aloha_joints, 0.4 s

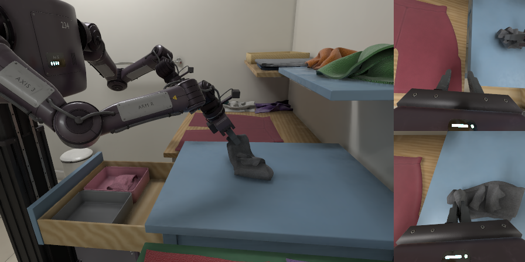R joints 43 -2 -45 66 -34 -60 66, 638 108 206, 52 25 -82, 30 -95 -10, 6. L joints -8 50 15 125 -79 -36 104, 458 316 259, 54 -12 -83, 0 -99 14, 40. Torso joints 721. Base. Camera 620 -658 510, -14 93 -33, 99 14 -4
[-0.139, 0.878, 0.263, 2.176, -1.373, -0.624, 1.818, 0.36, 0.752, -0.038, -0.778, 1.156, -0.595, -1.052, 1.144, 0.06, 0.721, 0.000, 0.000, 0.000]

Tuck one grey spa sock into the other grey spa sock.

[-0.139, 0.877, 0.264, 2.175, -1.373, -0.624, 1.817, 0.36, 0.680, -0.012, -0.614, 1.257, -0.639, -1.077, 1.221, 0.03, 0.721, 0.000, 0.000, 0.000]
